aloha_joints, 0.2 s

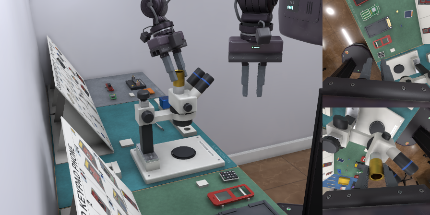R joints 103 14 -107 68 -69 37 30, 546 8 283, -19 37 -91, -87 -48 -2, 33. L joints 128 51 -125 108 -79 21 23, 465 268 311, -1 0 -100, 88 -47 0, 20. Torso joints 819. Base. Camera 888 914 595, -28 -88 -39, -95 32 -4
[2.236, 0.886, -2.185, 1.877, -1.379, 0.364, 0.405, 0.18, 1.789, 0.243, -1.859, 1.182, -1.200, 0.653, 0.526, 0.30, 0.819, 0.000, 0.000, 0.000]

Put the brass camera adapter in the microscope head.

[2.236, 0.886, -2.185, 1.875, -1.379, 0.365, 0.403, 0.18, 1.786, 0.236, -1.863, 1.176, -1.201, 0.655, 0.525, 0.43, 0.818, 0.000, 0.000, 0.000]
